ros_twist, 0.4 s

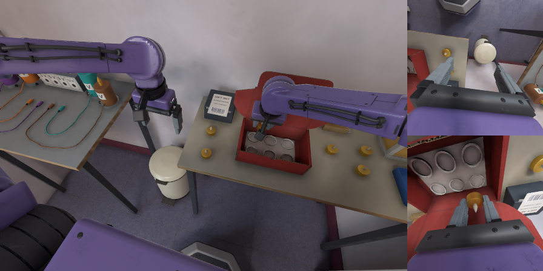R 587 -45 106, 36 0 -93, -3 100 -1, 36. L 420 245 193, 0 0 -100, 0 100 0, 94. Base. Camera 121 23 620, 56 18 -81, 30 -95 0

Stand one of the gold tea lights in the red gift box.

right_twist: {linear: {x: 0.010, y: 0.011, z: -0.001}, angular: {x: 0.00, y: 0.00, z: 0.02}}
right_gripper: {position: 0.030}
left_twist: {linear: {x: 0.000, y: 0.000, z: 0.000}, angular: {x: 0.00, y: 0.00, z: 0.00}}
left_gripper: {position: 0.094}
cmd_vel: {linear: {x: 0.000, y: 0.000}, angular: {z: 0.000}}
